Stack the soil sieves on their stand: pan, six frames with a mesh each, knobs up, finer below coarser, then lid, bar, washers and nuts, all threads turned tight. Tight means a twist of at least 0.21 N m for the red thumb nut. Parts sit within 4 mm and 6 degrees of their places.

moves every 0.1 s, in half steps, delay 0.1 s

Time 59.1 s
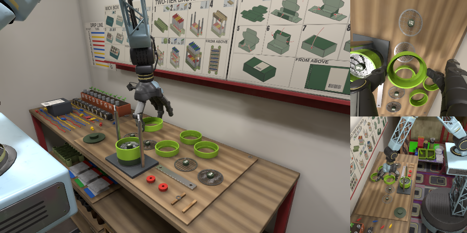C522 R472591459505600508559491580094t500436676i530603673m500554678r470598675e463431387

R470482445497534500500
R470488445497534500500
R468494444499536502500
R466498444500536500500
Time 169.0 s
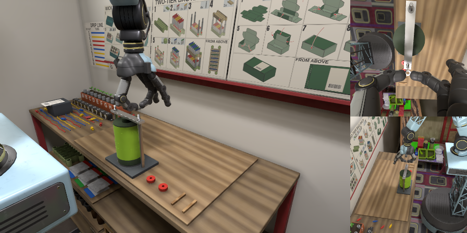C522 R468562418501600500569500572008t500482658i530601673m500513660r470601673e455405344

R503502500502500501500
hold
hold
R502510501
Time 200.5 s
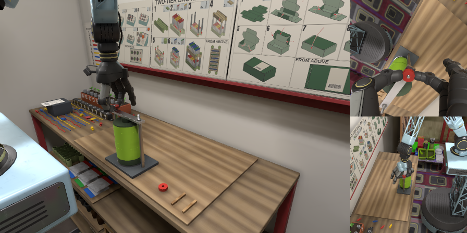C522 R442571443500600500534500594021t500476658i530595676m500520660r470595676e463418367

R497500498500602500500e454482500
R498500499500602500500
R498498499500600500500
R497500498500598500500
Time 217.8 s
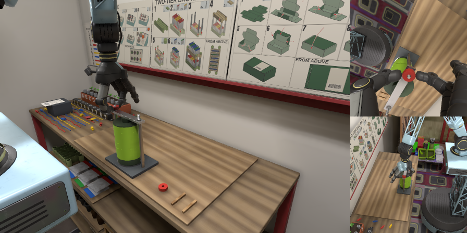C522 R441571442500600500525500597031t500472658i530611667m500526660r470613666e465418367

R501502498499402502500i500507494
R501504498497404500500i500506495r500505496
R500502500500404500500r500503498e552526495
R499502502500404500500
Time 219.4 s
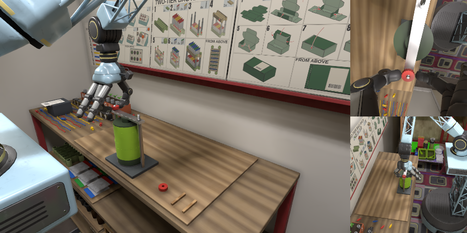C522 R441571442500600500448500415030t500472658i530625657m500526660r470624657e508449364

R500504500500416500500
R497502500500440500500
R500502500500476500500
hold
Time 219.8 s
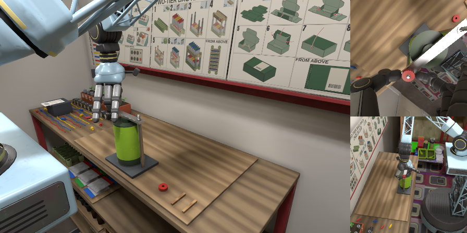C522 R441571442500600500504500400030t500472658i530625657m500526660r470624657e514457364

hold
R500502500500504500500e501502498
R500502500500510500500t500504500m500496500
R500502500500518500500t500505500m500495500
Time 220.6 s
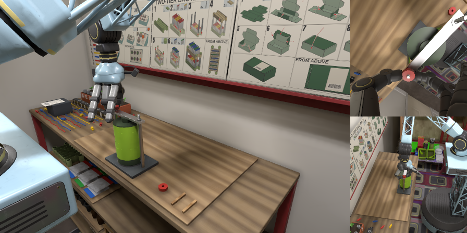C522 R441572442500600500480500402024t500475658i530625657m500522660r470624657e512454364

R503502500500588500500t500512494i500493506m500483490r500493506e468458497
R500500500500588500500t500512494i500492506m500482490r500493506
R500500500500588500500t500513494i500492506m500481490r500492506
R501500498500588500500i500492506r500492506e459456496
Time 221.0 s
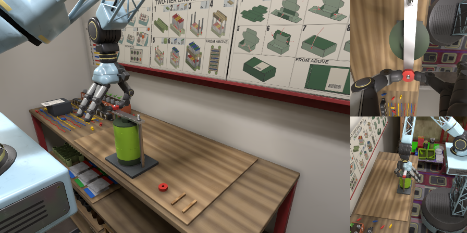C522 R441572443500600500424500435021t500476657i530618662m500520659r470619662e504445365

R501500498500590500500i500492505r500492506
R501500498500592500500i500492505r500492505
R500498497500592500500i500492505r500492505e455458495
R500498497502592501500i500492505m500480490r500494504
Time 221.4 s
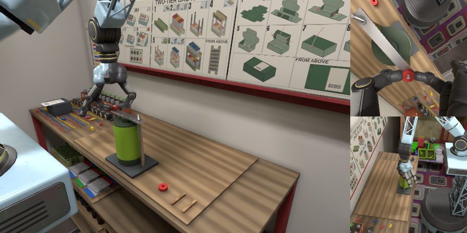C522 R441572443500600500400500498020t500476657i530608669m500520659r470610669e494435365

R500500497502594501500i500492505r500493504
R500500497500596500500i500493504r500495502e448460501
R500500497500596500500r500498501
R500500497500588500500i500498501r500498501
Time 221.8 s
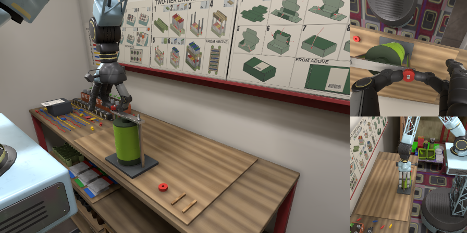C522 R441572443500600500423500564020t500477657i530599675m500520659r470601674e484428366

R498500499500564500500r500496502
R498500499500538500500i500499500r500497501
R500498497500516500500
R500500497500504500500i500499500r500498501
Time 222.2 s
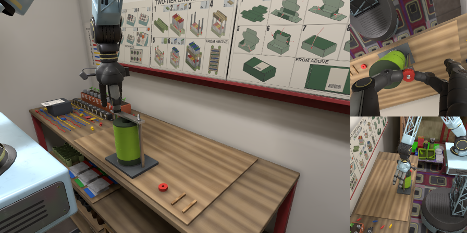C522 R442572443500600500464500593020t500477657i530597676m500521659r470597675e475423367

Ri500498500r500497501
hold
R498500499500510500500e499496494
R498500499500546500500e478488497
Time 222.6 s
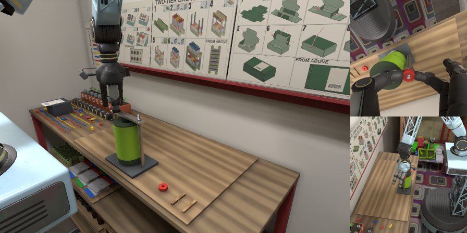C522 R442572443500600500466500594020t500477657i530594676m500521659r470595676e475423367

R500500497500580500500
R498500499500594500500
R498500499500588500500e456480501
R498500499500562500500
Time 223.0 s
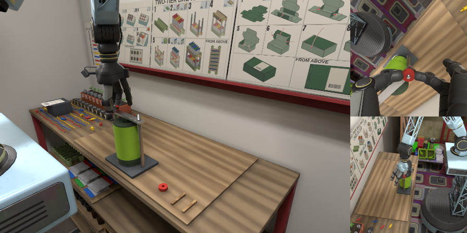C522 R442572443500600500516500599020t500477657i530594676m500521659r470594676e467419367

R498500499500536500500
R498500499500516500500
hold
hold
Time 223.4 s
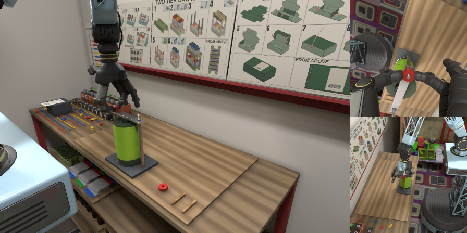C522 R442572443500600500547500588020t500477657i530594676m500521659r470594676e463418368

R498500499500530500500
R498500499500562500500
R498500499498572499500
R498500499500570500500
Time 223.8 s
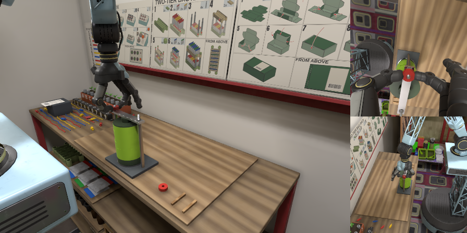C522 R442572442500600500566500575021t500477657i530594676m500521659r470594676e460417368

R498500499500556500500e477490498
R498500499500538500500
R500500500500520500500
hold
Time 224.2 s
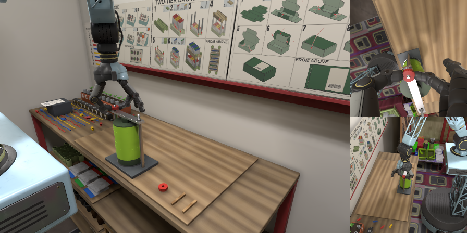C522 R442572442500600500591500542021t500477657i530594676m500521660r470594676e455415369

hold
R498500499500544500500
R498500499500578500500
R497500500500558500500
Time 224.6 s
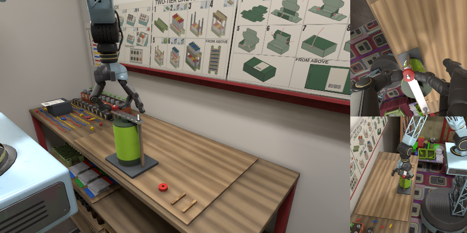C522 R442572442500600500596500529021t500477657i530594676m500521660r470594676e452414369

R500500500500522500500
hold
R498500499
hold
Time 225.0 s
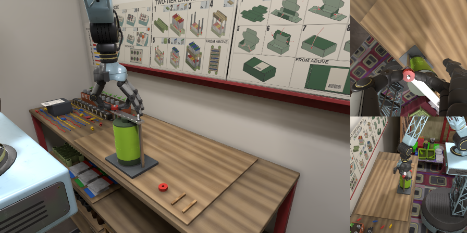C522 R442572442500600501600500504021t500476657i530594676m500521660r470594676e449414370

hold
Rt500506498m500489495
R498502499t500499500m500499500
Rm500500501
R500500500m500500499
R501486498t500499499m500500499
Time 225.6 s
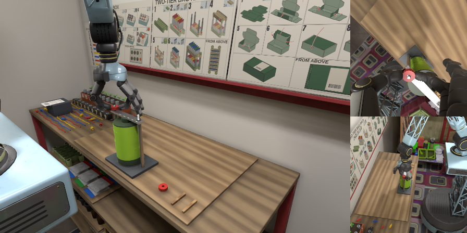C522 R441572443500600501600500504024t500475658i530594676m500523661r470594676e449414370

R503468495i500502499m500500499r500502499
R515456481500498500500t500495500i500504498m500504499r500504498
R535458464i500514493m500505500r500515492e507474441
R555474443499494502500i500522488r500520488
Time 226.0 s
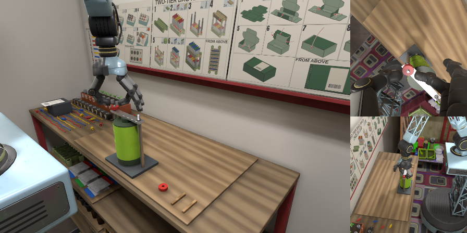C522 R443566441500600501600500504027t500474657i530596675m500524660r470596676e448411364

R568492430499492502500i500520488r500520488
R570506424500492500500i500515489r500516489
R570512424498492499500i500509493r500510492
R568520428498490499500i500506495
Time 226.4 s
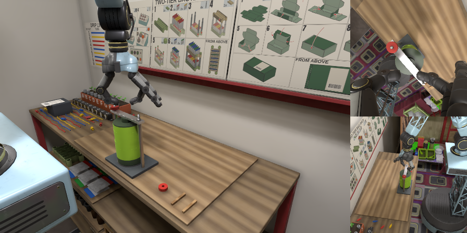C522 R456562427500600501600500509035t500470657i530618662m500528660r470619662e451406352

R564530430498490499500r500503498
R563542431500492500500i500501499r500505496
R560552432500492500500r500503497
R555562436498492499500e548516502
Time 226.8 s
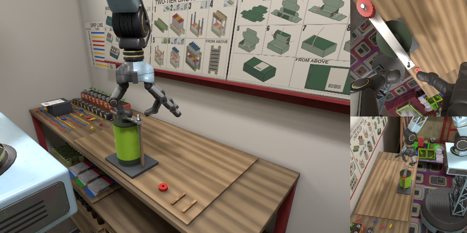C522 R470568412500600501599500516035t500469658i530624658m500528660r470623658e456406346

R550570442498492499500e554524511
R544580448498490499500
R539586454501490498500
R534592462501488498500
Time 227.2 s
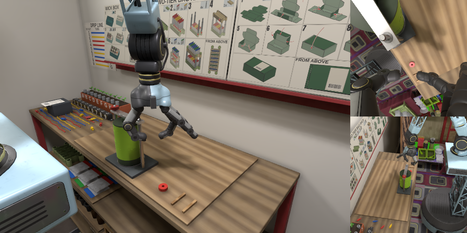C522 R481583399499600500597501523035t500469658i530624657m500528660r470624657e468411349

R526594470500486497500
R518596478500486497500
R508592486500486497500
R501576488500488497500
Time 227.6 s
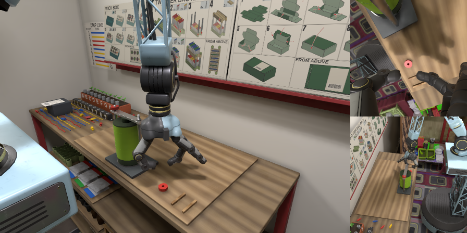C522 R487603392499600500595501533035t500469658i530624657m500528660r470624657e479423363

R496554495501490498500
R496528499
R500510500
hold
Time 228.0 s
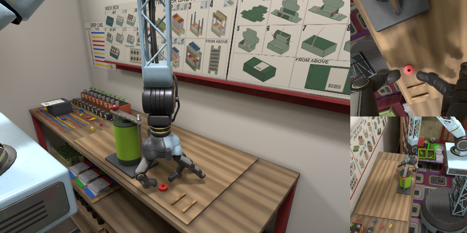C522 R487615390499600500592500539035t500469658i530624657m500528660r470624657e481432375

hold
R500514500
R502524501
R502528501
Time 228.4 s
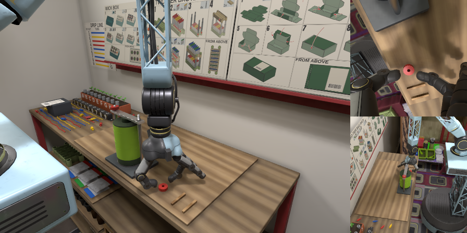C522 R487616390500600501592500539035t500469658i530624657m500528660r470624657e481433377

R502524501
R500518500
R502512501
R500508500
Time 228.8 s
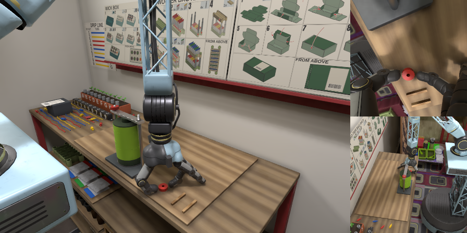C522 R487621390500600500592500539035t500469658i530624657m500528660r470624657e481438382

hold
hold
Rt500503500m500497500
Rt500505500m500495500
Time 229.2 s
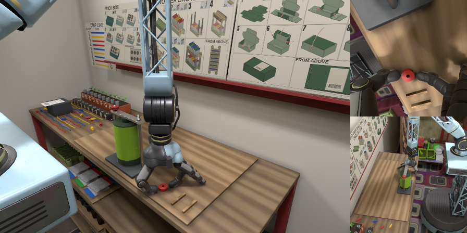C522 R488622390500600500592500539035t500470658i530624657m500528660r470624657e481438382

hold
Rm500496500
Rt500503500m500496500
Rm500496500
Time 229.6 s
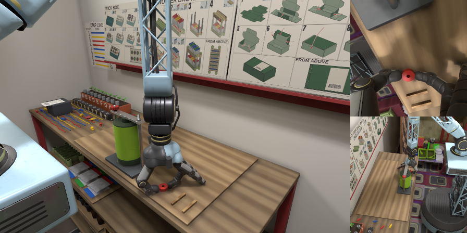C522 R487622390500600500592500539026t500474658i530624657m500523660r470624657e481438383

Rt500498500m500500501
Rt500501499i500498502m500496498r500498502
Rt500504498i500493506m500491496r500493506
Rt500507497m500488494
R503494500t500507497i500492506r500492506
R504482498t500509497i500492506m500488495r500492506
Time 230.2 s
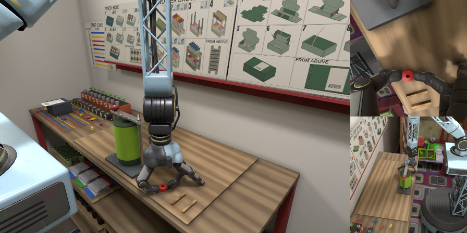C522 R488622390500600501592500539022t500474657i530620661m500520659r470620661e481438383

R511464495500498500500i500492506r500492506
R522442493i500492505r500492505
R518424498499494502500i500492505r500492505
R505412511499488502500i500492505r500492505
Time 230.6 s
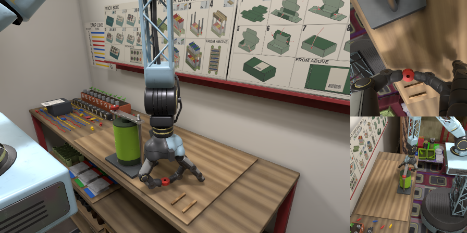C522 R490613390500600501592499540021t500476657i530611668m500520659r470611668e482431373

R484406526500484500500i500492505r500492505
R470408535500482500500i500492504r500492505
R464412541499482502500
R462414544499482502500
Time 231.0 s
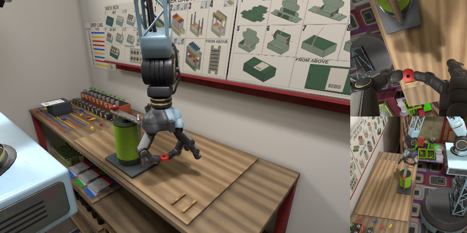C522 R488593394501600500587499550021t500476657i530601674m500520659r470601674e476417354

R457418548499480502500i500496501r500499500
R452422552500480503500
R453430557500482503500
R453440557499484502500r500498501
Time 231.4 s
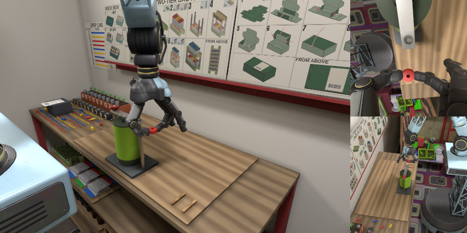C522 R479575404501600500579499562021t500476657i530595676m500520659r470598675e466409344

R456456552499486502500
R465472539500490503500
R480484525500494503500
hold
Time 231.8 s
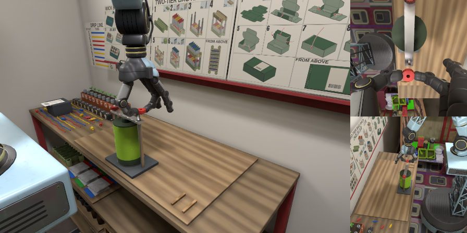C522 R470564415501600500572500569021t500476657i530594676m500520659r470596676e460406342

R498500503
hold
hold
R497508505
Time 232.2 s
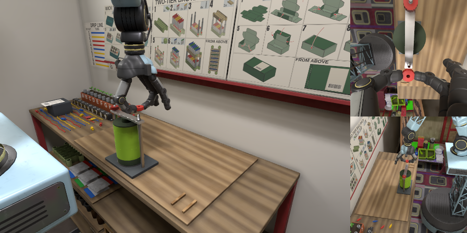C522 R469563416500600500571500570021t500476657i530594676m500520659r470596676e460406342

R494514508
R495516511
R497514508
R498510503
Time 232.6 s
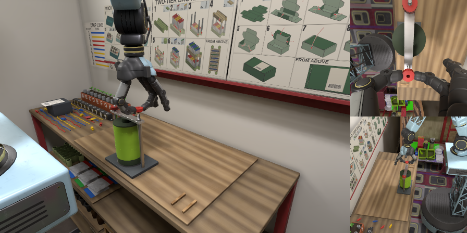C522 R468565417500600500571500570021t500476657i530594676m500520659r470596676e461407345

R497510500
R498510499
R501512498
R503514500
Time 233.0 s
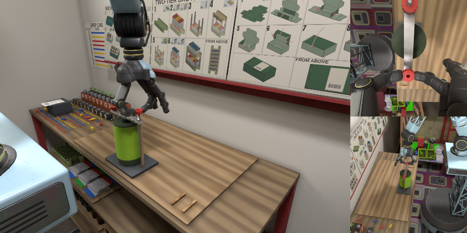C522 R468567418500600500571500570021t500476657i530594676m500520659r470596676e462408346

R500516500
R499516502
R500516500
hold
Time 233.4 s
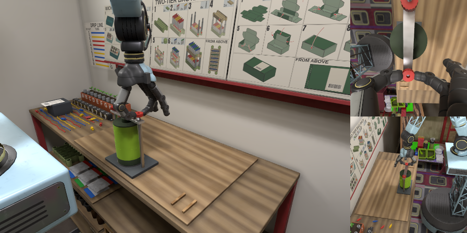C522 R468570418500600500571500570021t500476657i530594676m500520659r470596676e463409348

R500504500
hold
hold
R500502500500540500500t500510496m500483492e488496499
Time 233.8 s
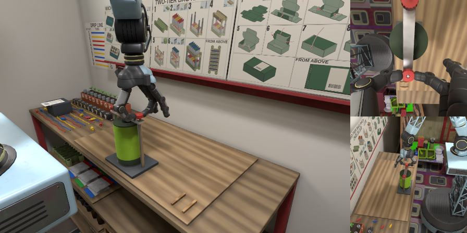C522 R468571418500600500571500570021t500476657i530594676m500520659r470596676e463409349

R500502500500582500500t500511495m500482491r500499500
R500502500500598500500t500512495m500481491
R500502500500600500500
R500502500500600500500
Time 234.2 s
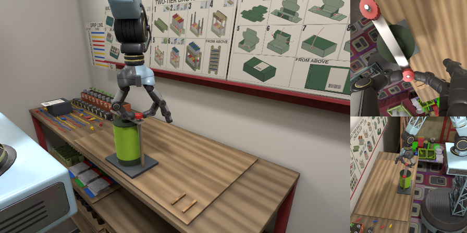C522 R468571418500600500598500519020t500476657i530594676m500520659r470595676e459408351

R499502502500598500500e470494508
R499502502500596500500
R500502503500596500500
R500502503498594499500
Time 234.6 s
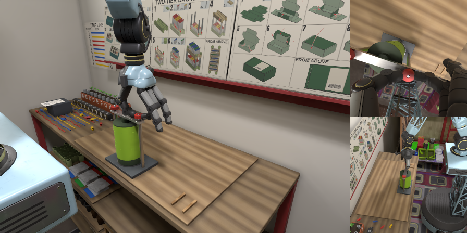C522 R468571418499600500585501447020t500476657i530594676m500520660r470595676e452407354

R500502503498594499500
R500502503501594498500
R500502503501594498500e477496506
R502502501500594500500
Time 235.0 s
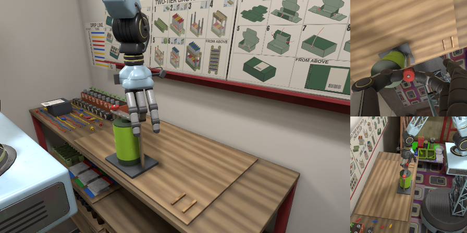C522 R468571418500600500529500404020t500476657i530594676m500520660r470595676e445407356

R502502501500578500500
R500502503500550500500
R502502501500530500500
R503502502500524500500
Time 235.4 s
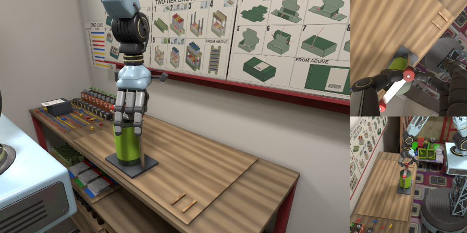C522 R468571418500600500479500402020t500477657i530594676m500520660r470595676e441407358

R500502503500522500500e482500505
R502502501500522500500e468500511
R502502501500524500500e458502515
R502502501500524500500e455502515
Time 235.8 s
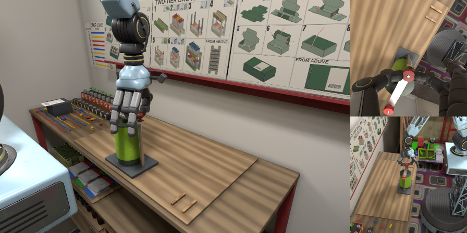C522 R468571418500600500462500408020t500477658i530594676m500520660r470595676e437407360

R502502501500524500500e454504517
R502502501500524500500e452506520
R502502501500524500500e449508521
R502502501498524499500e448508522
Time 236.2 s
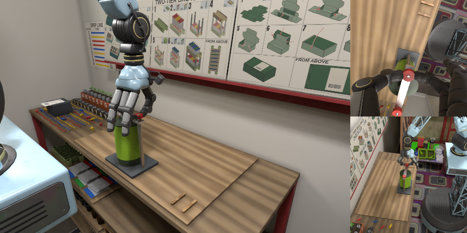C522 R468571418499600500444500417020t500477658i530594676m500520660r470595676e428408364

R502502501498526499500e445510523
R502504501500526500500e442514523
R502502501501526498500e440516524
R502502501500526500500e437520527
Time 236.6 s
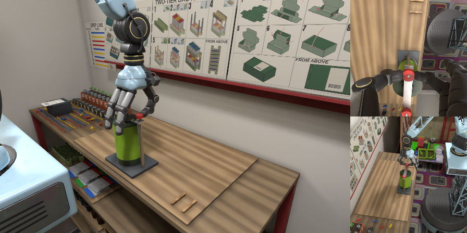C522 R468571418499600500429500430020t500477658i530594676m500521660r470595676e417410370

R502502501500526500500e435524530
R502502501498518499500e451520522
hold
R503502502500500500500
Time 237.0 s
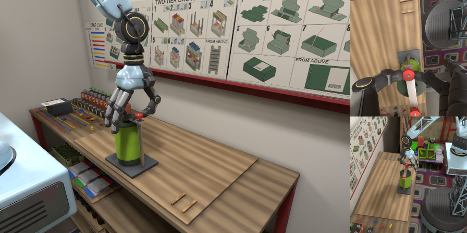C522 R467571418500600500418500442020t500477658i530594676m500521660r470595676e405415376

R502502501
Rt500510495
Rt500505498m500490496e490502500
R502502501500496500500t500499500m500499500
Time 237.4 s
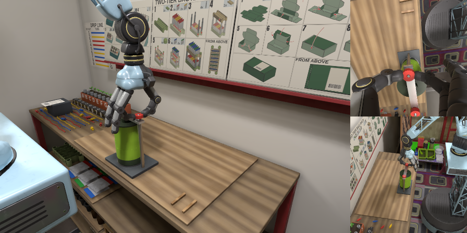C522 R468571418500600500418500443020t500477658i530594676m500521660r470595676e405415376

R502502501500492500500m500500501e485504504
R502504501500490500500m500500499e484506506
R500504500498482499500t500499499m500500499e485506504
R500504500498470499500t500498500i500502499m500501499r500502499e488504504
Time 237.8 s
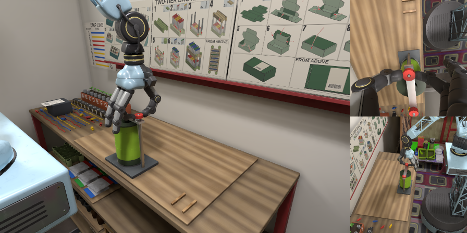C522 R468570418500600500421500438024t500475658i530594676m500523661r470595676e402416377

R500504500500448500500t500495500m500503500e503496495
R501504498500420500500m500503500
R504502498500402500500t500497500
R503500500500398500500t500499500
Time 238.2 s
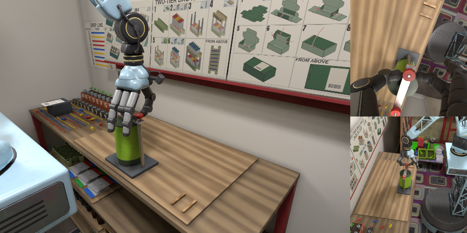C522 R468571418500600500459500409031t500471658i530596675m500526661r470596676e404416377

R499502502500398500500t500501500i500511494r500512494
R498502499500398500500i500515492m500500499r500517490
R501502498500400500500i500521488m500499499r500516490
R501502498500402500500i500516490r500515489
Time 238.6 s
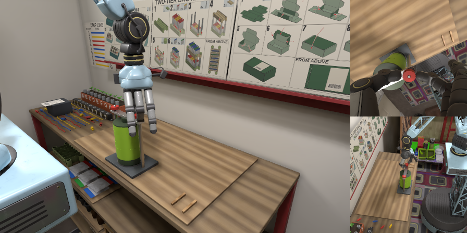C522 R468571418500600500535500406031t500472658i530607669m500526660r470609669e414411371

R500502500500404500500i500511492r500512491
R500502500499404502500i500507494r500509493
R500502500499404502500r500505496
R500502500500404500500i500503497
